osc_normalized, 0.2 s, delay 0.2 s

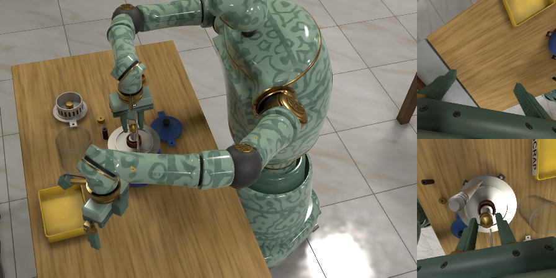R 486 53 190, 0 -1 -100, 100 8 0, 34. L 606 419 289, -1 -1 -100, -66 -75 2, 110. Base. Camera 636 1118 1361, -22 -62 -75, -96 28 5

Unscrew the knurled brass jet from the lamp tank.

[0.000, -0.005, -0.003, 0.004, 0.000, -0.060, 0.38, 0.000, 0.000, 0.000, 0.000, 0.000, 0.000, -1.00, 0.000, 0.000, 0.000]
